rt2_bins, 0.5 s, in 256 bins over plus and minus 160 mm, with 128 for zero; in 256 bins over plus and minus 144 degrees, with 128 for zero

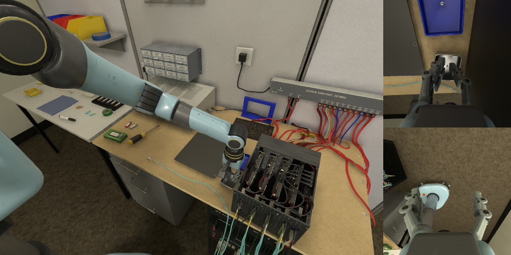R 515 -241 955, 0 0 -100, 0 -100 0, 104. L 302 568 765, 1 0 -100, 100 -9 1, 11. Camera 423 132 1419, -42 63 -65, 86 51 -6

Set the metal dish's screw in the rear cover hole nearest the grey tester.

0 128 128 128 128 128 128 0 128 128 121 128 128 128 229
